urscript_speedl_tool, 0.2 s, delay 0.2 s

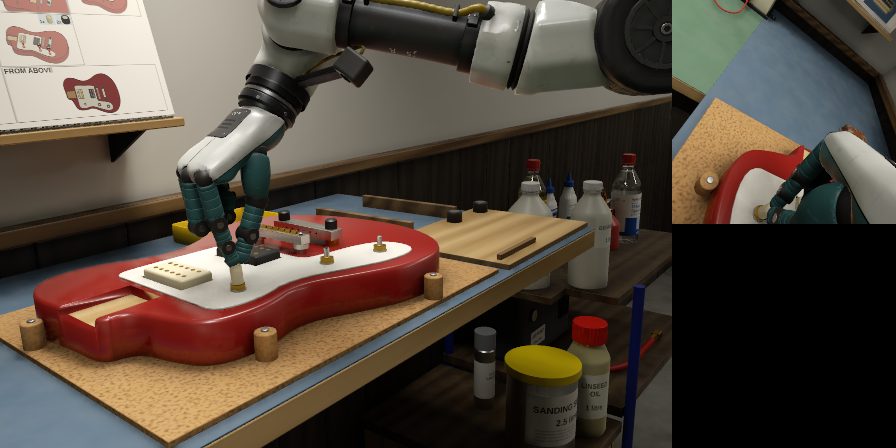R -105 167 584, -1 100 0, -79 0 -62, 0, tips 15 39 124, 17 49 125, 6 44 67, -10 41 60, -21 41 54. Base. Camera 258, -1 24 97, 100 4 0

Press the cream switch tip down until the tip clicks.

speedl(in_tool([0.003, 0.001, -0.027, 0.00, 0.00, 0.00]), a=5)
rq_move(255)
set_thumb([0.000, 0.013, -0.004])
set_index([-0.002, -0.010, -0.004])
set_middle([0.000, 0.000, -0.007])
set_ring([0.001, 0.003, -0.007])
set_little([-0.001, 0.001, -0.006])
set_base([0.000, 0.000, 0.00])
